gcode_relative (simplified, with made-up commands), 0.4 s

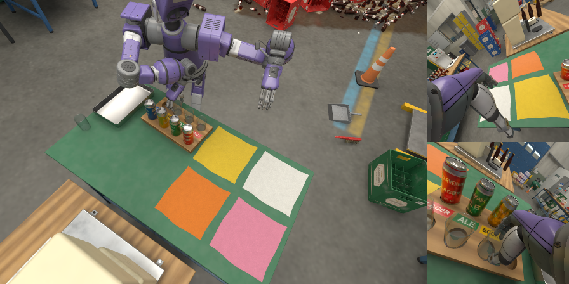R 281 46 80, 0 0 -100, 82 -57 1, 44, tips 15 14 125, 24 74 126, 6 71 126, -11 43 56. L 358 459 339, 0 0 -100, -100 0 0, 96, tips 15 12 123, 21 -106 124, 4 -106 125, -13 -107 122. Base. Camera 1061 329 1035, -53 -4 -85, -18 98 6

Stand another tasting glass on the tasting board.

T1 G91 G1 X0.2 Y0.0 Z-5.9 A0.0 B0.0 C0.0 S28.9
